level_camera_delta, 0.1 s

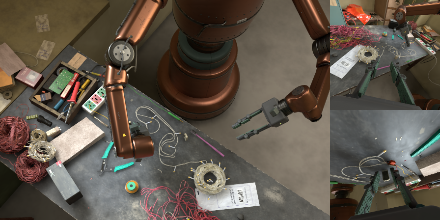R -103 1657 667, -24 76 60, -93 0 -37, 38. L 333 1511 597, -77 57 -26, -32 0 95, 38. Camera 1686, 2 91 41, 100 -3 0

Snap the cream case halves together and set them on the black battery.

R500500501494500498500 L491503503500500498500
